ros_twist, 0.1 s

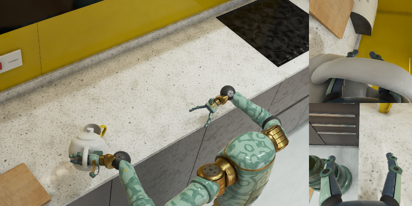R 355 -85 73, 2 90 -44, 100 3 9, 83, tips 0 -50 96, 0 49 97. L 385 522 197, 69 68 -26, 16 21 97, 18, tips 0 20 98, 0 -8 102. Camera -400 984 1508, 47 -49 -73, -61 -78 12

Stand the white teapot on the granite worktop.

right_twist: {linear: {x: 0.000, y: 0.000, z: 0.000}, angular: {x: 0.00, y: 0.00, z: 0.00}}
right_gripper: {position: 0.083}
right_thumb: {thumb_x: 0.000, thumb_y: 0.000, thumb_z: 0.000}
right_index: {index_x: 0.000, index_y: 0.000, index_z: 0.000}
left_twist: {linear: {x: 0.004, y: -0.004, z: 0.013}, angular: {x: 0.06, y: 0.08, z: 0.00}}
left_gripper: {position: 0.068}
left_thumb: {thumb_x: 0.000, thumb_y: 0.000, thumb_z: 0.000}
left_index: {index_x: 0.000, index_y: 0.000, index_z: 0.000}
